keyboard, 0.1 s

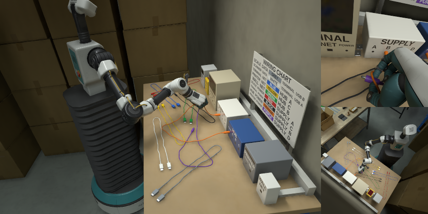R 170 742 1146, 12 93 34, 93 1 -37, 2, tips 17 33 107, 19 55 110, 7 45 63, -10 43 56, -22 42 51. Base. Camera 1658, -6 53 84, 99 10 0

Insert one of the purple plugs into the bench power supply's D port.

> d2 f2 s11 e5 j1 x2
